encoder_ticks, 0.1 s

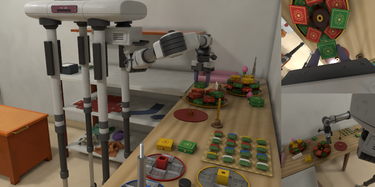R joints 52 109 -79 131 -69 86 13, 569 103 131, 1 -1 -100, 92 -39 1, 54. Torso joints 564. Base. Camera 654 -1218 479, -29 91 -30, 95 31 1
2641,3288,1154,3542,1266,3026,2199,54,564,0,0,2048

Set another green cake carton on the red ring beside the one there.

2584,3261,1147,3529,1242,3044,2250,52,564,0,0,2048
